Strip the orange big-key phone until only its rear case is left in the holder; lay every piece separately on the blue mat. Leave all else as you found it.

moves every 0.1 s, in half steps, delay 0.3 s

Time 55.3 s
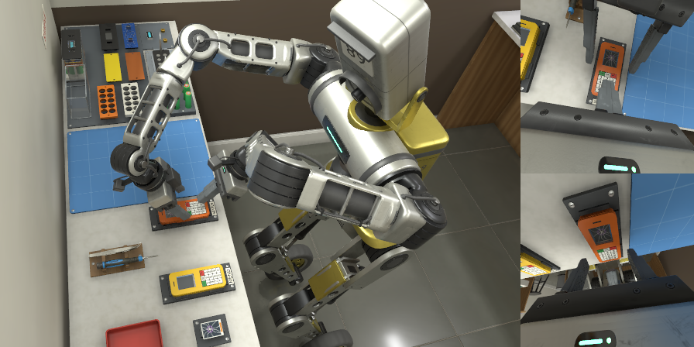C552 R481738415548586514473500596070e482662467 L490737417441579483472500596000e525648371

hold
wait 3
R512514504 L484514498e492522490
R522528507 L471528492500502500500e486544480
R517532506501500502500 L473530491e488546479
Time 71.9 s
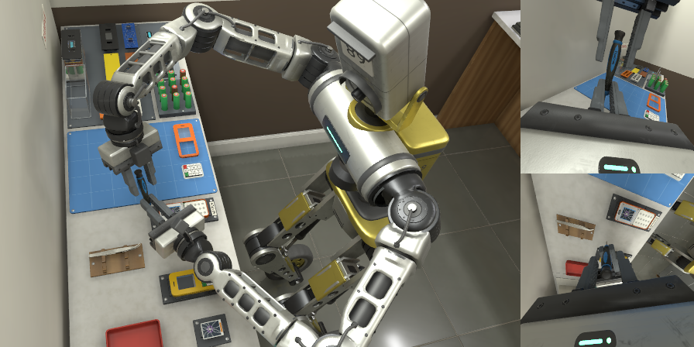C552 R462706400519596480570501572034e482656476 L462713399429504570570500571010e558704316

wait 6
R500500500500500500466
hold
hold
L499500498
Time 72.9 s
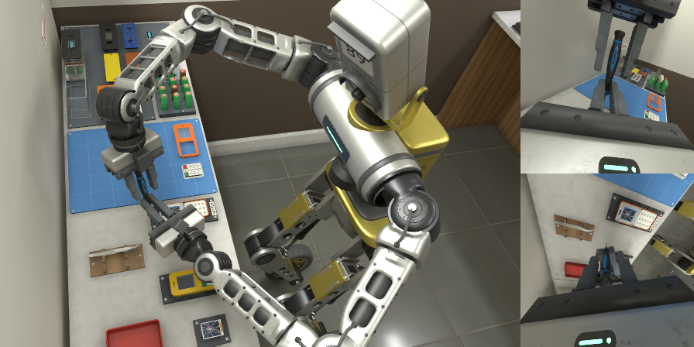C552 R463707400519596480570501572034e482656476 L462713399429504570570500571010e558704316

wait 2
L499500498500498500524
hold
L500500500500500500500
hold
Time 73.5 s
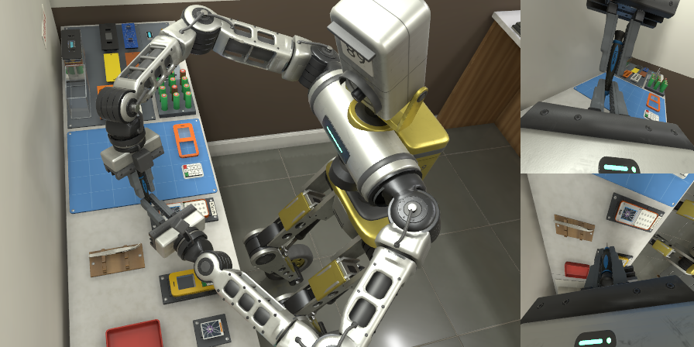C552 R462707399519596480570501572016e482656476 L463713400429504570570500571010e558704316

L510498492
L527498475499500498500
R501502502506522498500 L539500463492498490500
R507506506517564493500e504482500 L542504460479498478500
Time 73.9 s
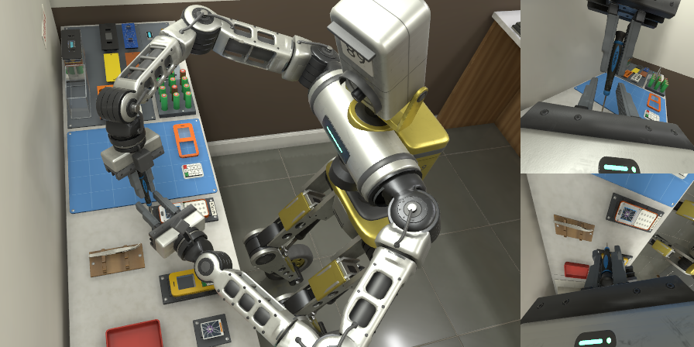C552 R463707400519596480570501572016e482656476 L463713399429504570570500571034e559704316

R510508509522588491500e509472501 L539508461472496468500e510368464
R510508509522588491500e508472499 L534510465469494465500e498360479
R507510508521586492500e504488499 L533514470468496463500e492354497
R509510507521592494500e509476496 L529510469469496465500e489352515
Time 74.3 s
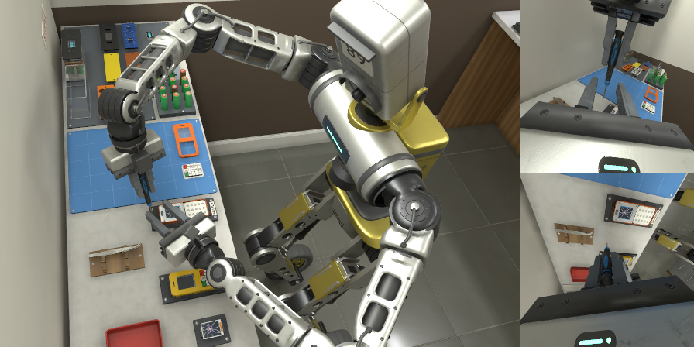C552 R463708400517597483588493547016e483653476 L470714391429518568569500573034e564687307

R510512509519600495500e513466495 L528510472470496467500e486360531
R513514510520606497500 L522506474474496471500e490390534
R511520513519606499500 L518504480481496478500e498438522
R511522511517606500500 Le500474511
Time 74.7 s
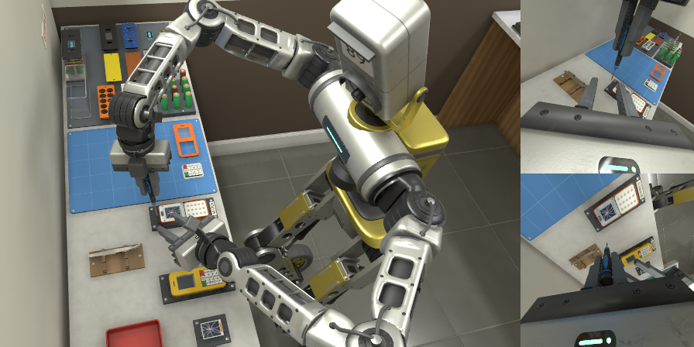C552 R465710402513598487598486490016e484650476 L476716386434546559567499575034e563664308

R513520510515606501500 L504502499
R513520510514606503500 L501502502499500498500
R511520511513606506500e513478484
R507518506510606503500e506490487 L500498500
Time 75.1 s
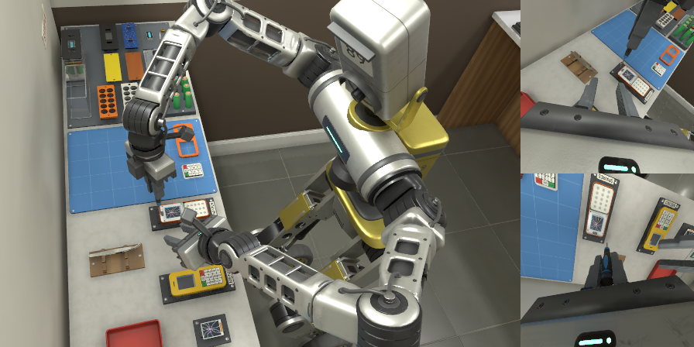C552 R467714404506600493562491422016e487643474 L480717381441564550565500576034e562649312

R503516503504608500500e498504494
R503516501502608499500e497506497
R501516502503606501500e496508500
R501514502503606501500
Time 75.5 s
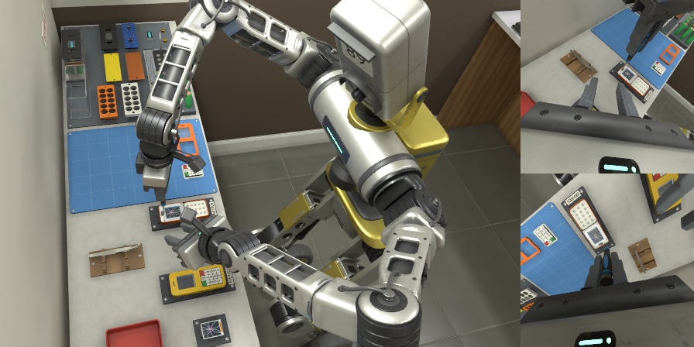C552 R470718406501600499488499401016e490639471 L480717381442565549565500576034e562648313

R501514502500600500500
R500508500500564500500
hold
hold
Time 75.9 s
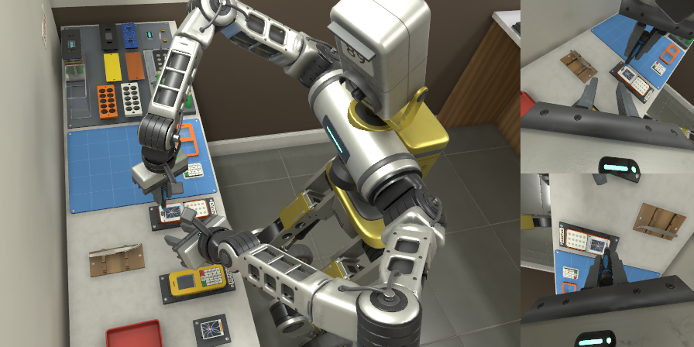C552 R470722407500600500421500439016e489639470 L480717381442565549565500576034e562648313

R500500500
hold
hold
hold
hold
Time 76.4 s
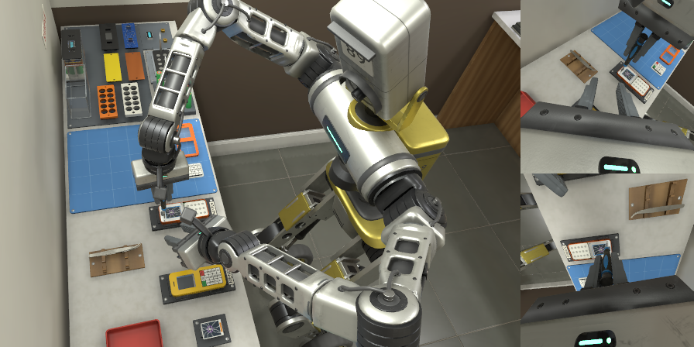C552 R470723407500600500407500463016e490638469 L480717381442565549565500576034e562648313

hold
R500512500
R501520502500492500500
R501516502500450500500e484530513
R498504501498406501500e478538521
R497504499500386500500
R497504499500380500500
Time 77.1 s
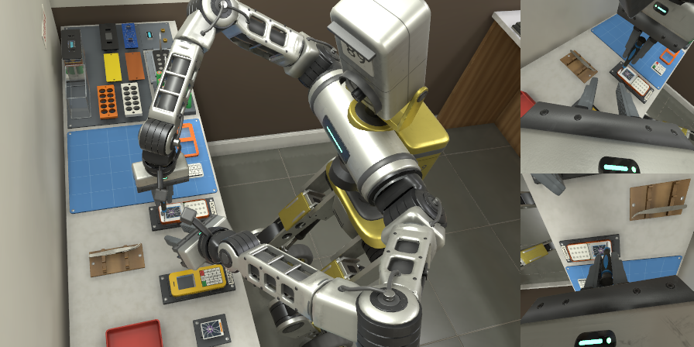C552 R470725407500600500410500457016e489641470 L480717381442565549565500576034e562649313

R497504499500380500500
R499504498498380501500
R499504498498380501500
R499504498500378500500
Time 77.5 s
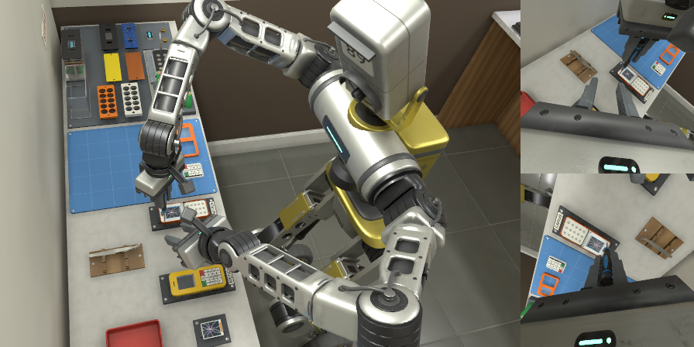C552 R470725406500600500472500404016e485648473 L480717381442565549565500576034e562648313

R501504497500378500500e493520505
R501504497500380500500
R502504499499380498500
R502504499499380498500e496514506
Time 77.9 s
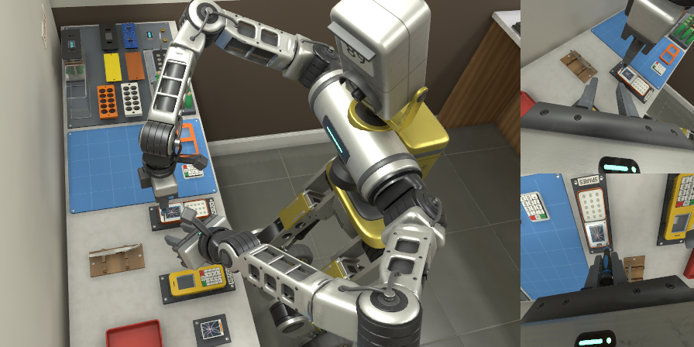C552 R470725406500600500547500412016e484651474 L480717381442565549565500576034e562648313

R503504501499378498500
R503504501500378500500
R503504501500380500500
R503504501500380500500
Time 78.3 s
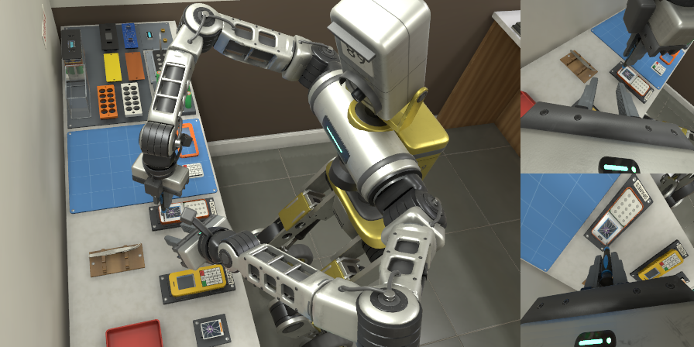C552 R470725406500600500598500480016e483655475 L480717381442565549565500576034e562649313

R501504502502378499500e497512503
R501504502502378499500
R501504502500380500500
R500504504499380498500
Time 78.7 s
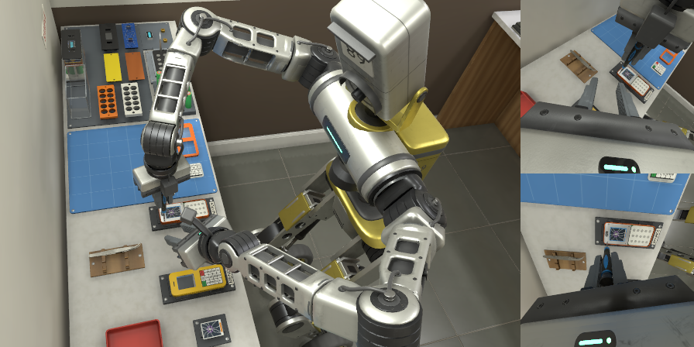C552 R470725406499600500577501564016e482658476 L480717381442565549565500576034e562649313

R499504503500380500500e498508501
R499504503500378500500
R499504503501378502500
R499504503500388500500
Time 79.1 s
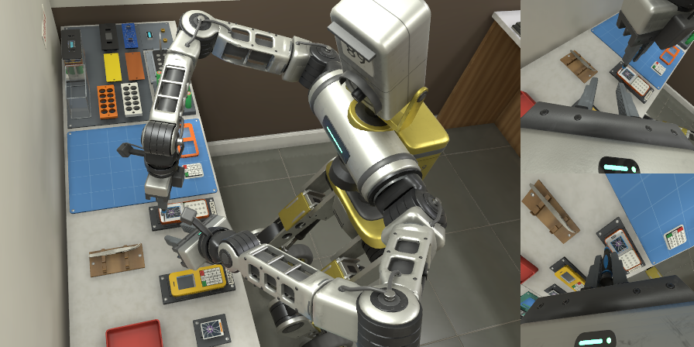C552 R471725406500600499488501599016e481661477 L480717381442565549565500576034e562649313

R498498501502428499500
R500494500502480499500
R502494499501544502500
R502496499501592502500e503484497 L500500500
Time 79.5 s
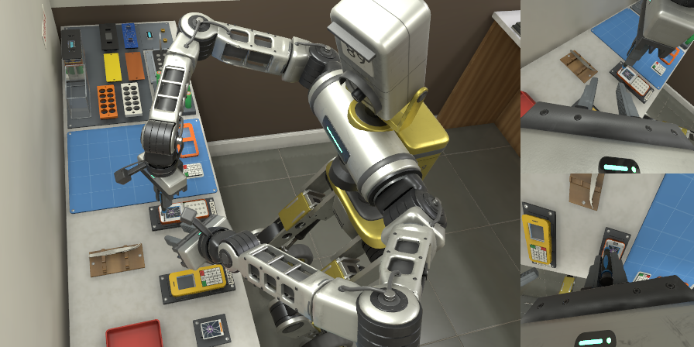C552 R470725407500600499423500564016e481663478 L480717381442565549565500576034e562649313

R501498497500612500500
R501498497500616500500
R500500500500616500500
R499500498500616500500e504484499
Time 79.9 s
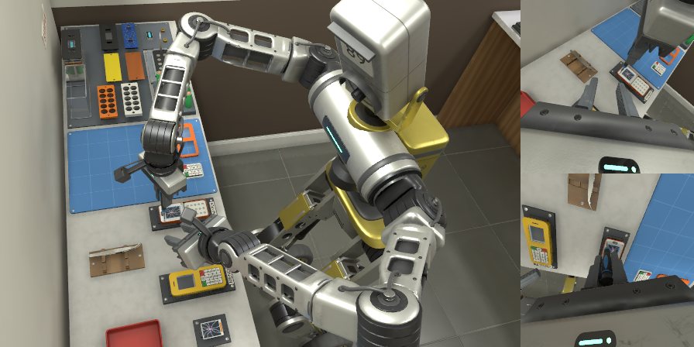C552 R471725407500600500448499586016e481661477 L480717381442565549565500576034e562649313

R499498498498616501500
R499498498500616500500
R499500498500618500500
R497500499500618500500
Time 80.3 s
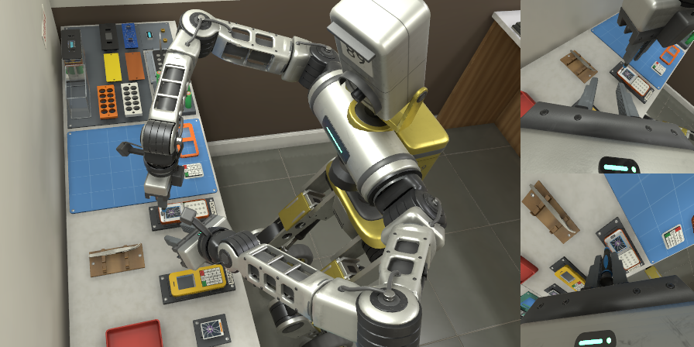C552 R471724406500600500521500598016e482659477 L480717381442565549565500576034e562649313

R497498499500616500500e505482496
R498500501500616500500
R499500498500616500500
R500500500500616500500
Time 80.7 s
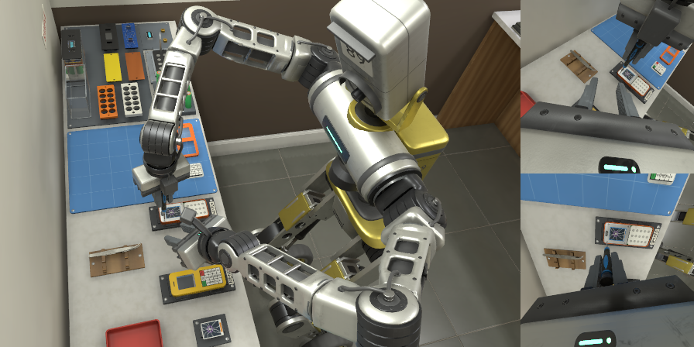C552 R470724406500600500588500547016e482657476 L480717381442565549565500576034e562649313

R498498501500618500500
R499500503500618500500e507480495
R499500503500616500500
R498498501500616500500
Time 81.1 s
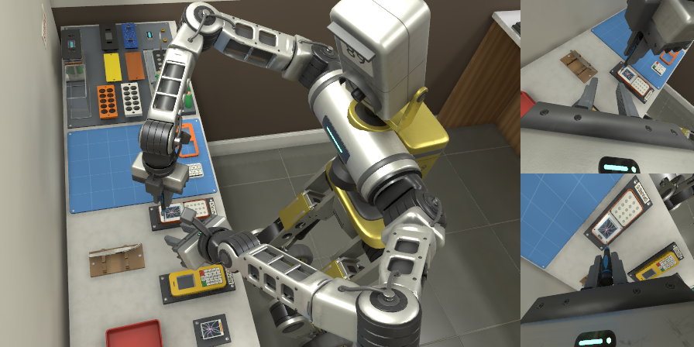C552 R470724406500600500593500464016e483653475 L480717381442565549565500576034e562649313

R498498501502616499500
R499500503502618499500e511474489
R501500502500618500500
R503498501501616502500
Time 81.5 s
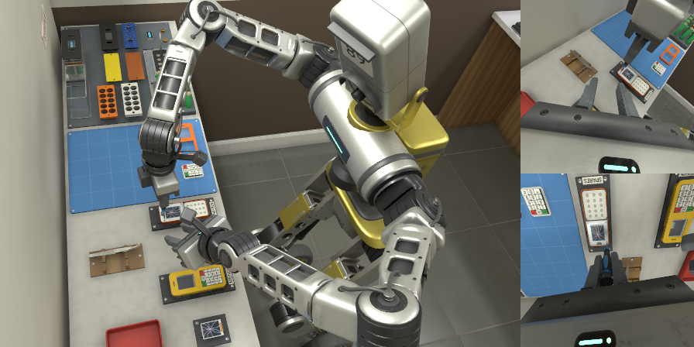C552 R470724406500600500533500405016e485649474 L480717381442565549565500576034e562649313

R503500501500616500500
R501500502500616500500
R501498502500616500500
R503500501500608500500
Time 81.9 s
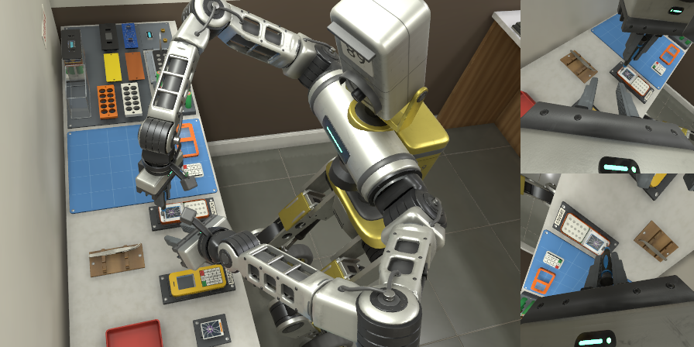C552 R470724407500600500449500414016e487644472 L480717381442565549565500576034e562649313

R502500499500570500500
hold
hold
hold
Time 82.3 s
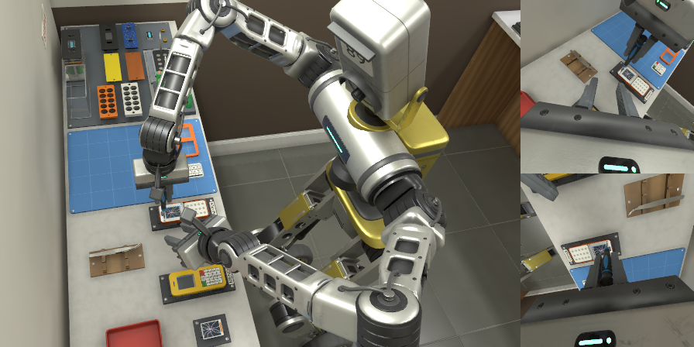C552 R470724407500600500402500481016e489639470 L480717381442565549565500576034e562649313

hold
R500508500
R498514501499492498500
R498512501499452498500
R497504499500408500500
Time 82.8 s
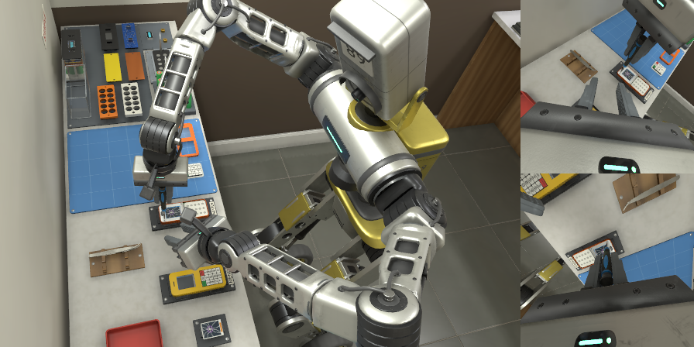C552 R470724407500600500400500492016e490639469 L480717381442565549565500576034e562649313

R499502498500388500500
R497502499500384500500e490520508
R499502498498382501500
R499502498498382501500
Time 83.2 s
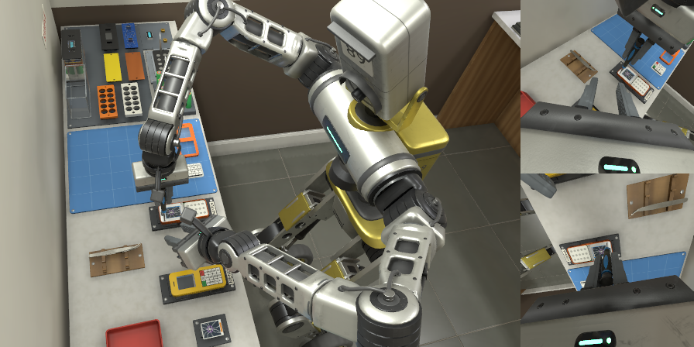C552 R470726407500600500414500449016e487644471 L480717381442565549565500576034e562649313

R499502498500384500500
R499502498500384500500
R499502498500382500500
R500502500497382499500e494516507
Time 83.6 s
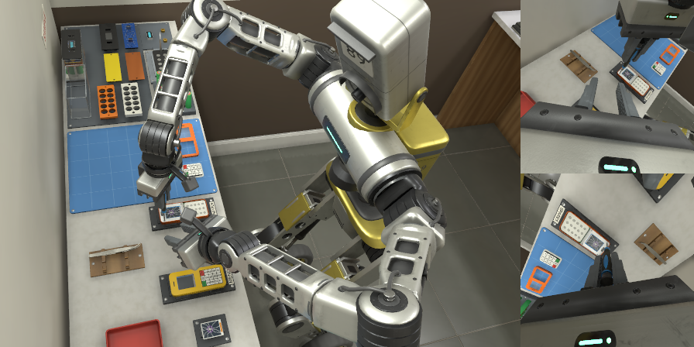C552 R470726406500600500483500401016e485648473 L480717381442565549565500576034e562649313

R502502499497384499500
R502502499500384500500
R502502499500382500500
R502502499500382500500
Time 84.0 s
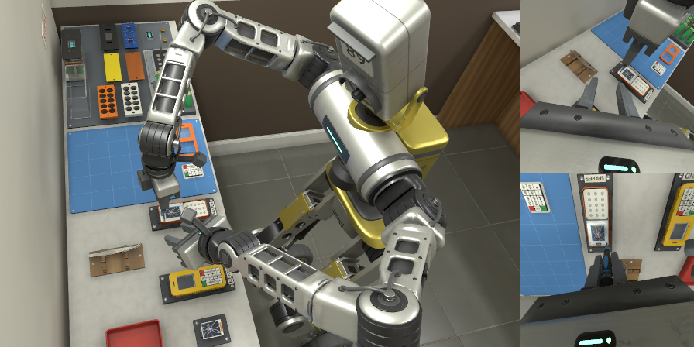C552 R470726406500600500556500417016e484651474 L480717381442565549565500576034e562649313

R502502499499382498500
R502502499499384498500e496514506
R503502501497384499500
R503502501498382501500
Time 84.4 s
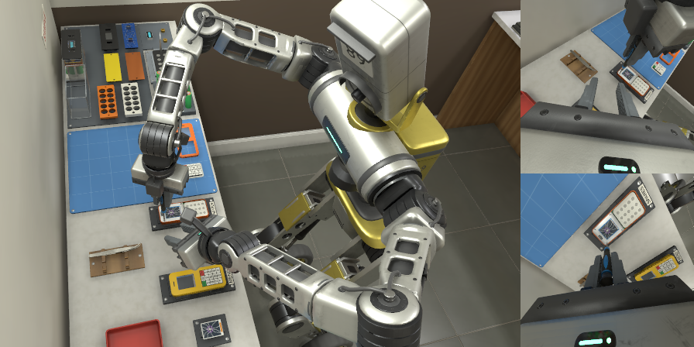C552 R470726406500600500600500500016e482656475 L480717381442565549565500576034e562649313

R503502501500382500500e498510505
R501502502500384500500
R501502502499384498500
R501502502499382498500
